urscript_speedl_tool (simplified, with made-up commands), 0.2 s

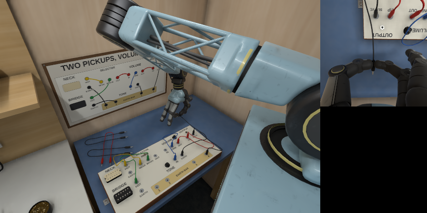R 126 638 790, 9 98 -16, -84 -1 -54, 2, tips 0 -14 156, 30 95 175, 0 12 159, -30 106 172. Base. Camera 724, 1 59 81, 100 -2 0

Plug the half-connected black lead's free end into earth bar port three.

speedl(in_tool([0.197, 0.064, -0.116, 0.11, 0.56, -0.44]), a=5)
rq_move(255)
set_thumb([0.000, 0.000, 0.000])
set_index([0.000, 0.000, 0.000])
set_middle([0.000, 0.000, 0.000])
set_ring([0.000, 0.000, 0.000])
set_base([0.000, 0.000, 0.00])
